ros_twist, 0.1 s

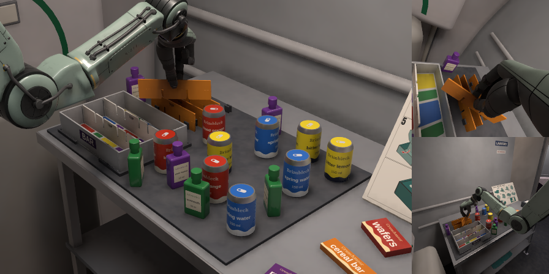R 683 -123 993, 10 0 -100, 95 31 9, 0, tips 19 48 148, 31 65 149, 8 65 149, -13 52 67. Camera -464 -716 1556, 80 36 -49, 40 -91 -1

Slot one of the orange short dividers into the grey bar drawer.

twist: {linear: {x: -0.173, y: 0.030, z: 0.016}, angular: {x: -0.05, y: 0.00, z: 1.03}}
gripper: {position: 0.000}
thumb: {thumb_x: 0.000, thumb_y: 0.000, thumb_z: 0.000}
index: {index_x: 0.000, index_y: 0.000, index_z: 0.000}
middle: {middle_x: 0.000, middle_y: 0.000, middle_z: 0.000}
ring: {ring_x: 0.000, ring_y: 0.000, ring_z: 0.000}
